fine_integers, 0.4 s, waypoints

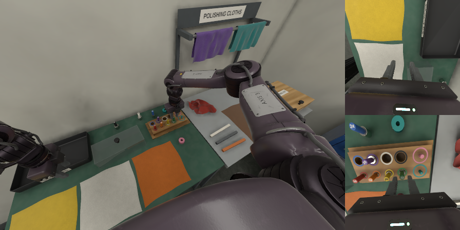R 588 -233 92, 0 0 -100, 10 -99 0, 28. L 434 319 171, 0 0 -100, 100 1 0, 39. Base. Camera 129 -29 684, 60 -25 -75, -38 -92 0
58773,-23345,9222,31372,1629,10,2794,43404,31878,17137,-22098,-22315,43,3880,0,0,0

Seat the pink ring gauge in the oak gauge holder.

52635,-23063,10169,31380,1630,-12,3794,43379,31870,17150,-22098,-22319,27,3880,-3,2,2
